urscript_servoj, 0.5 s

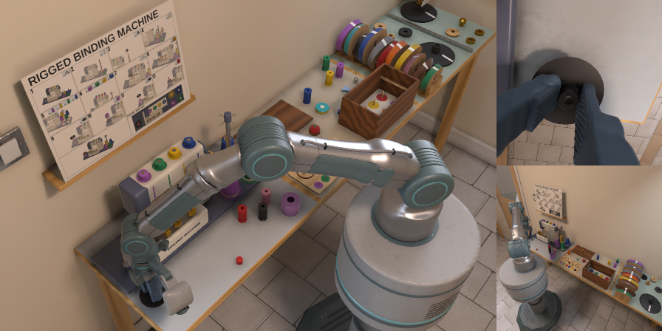R joints -69 62 72 6 48 -38, 255 627 47, -8 -2 -100, -97 -22 8, 21. Torso joints 188. Base. Camera -488 799 1341, 58 -35 -74, -52 -85 0
servoj([-1.1993, 1.0794, 1.2625, 0.0970, 0.8426, -0.6582])
rq_move(197)
set_torso([0.188])
set_base([0.000, 0.000, 0.0000])

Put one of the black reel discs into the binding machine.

servoj([-1.1391, 0.9785, 1.1566, 0.0640, 0.9865, -0.0186])
rq_move(222)
set_base([0.000, 0.000, -0.0001])
